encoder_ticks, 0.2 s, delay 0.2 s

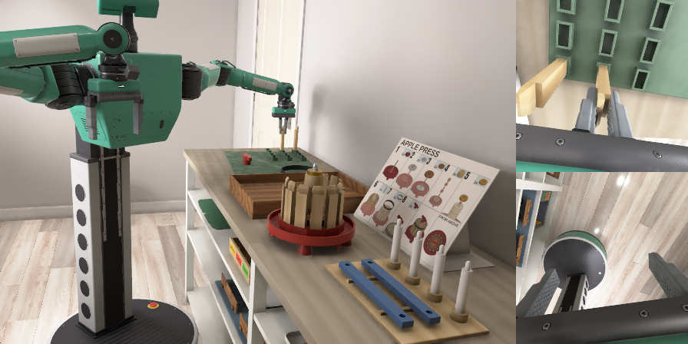R joints 119 67 -100 119 -72 98 -127, 463 -327 322, 0 0 -100, 0 -100 0, 110. L joints 84 120 -102 55 -77 77 -107, 16 947 121, 1 0 -100, -65 -76 -1, 13. Torso joints 689. Base. Camera 1413 -971 530, -61 75 -26, 77 64 5
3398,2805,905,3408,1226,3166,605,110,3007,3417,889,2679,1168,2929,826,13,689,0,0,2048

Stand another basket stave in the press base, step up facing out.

3398,2806,905,3408,1225,3166,604,110,2941,3443,984,2728,1167,2971,851,0,689,0,0,2048
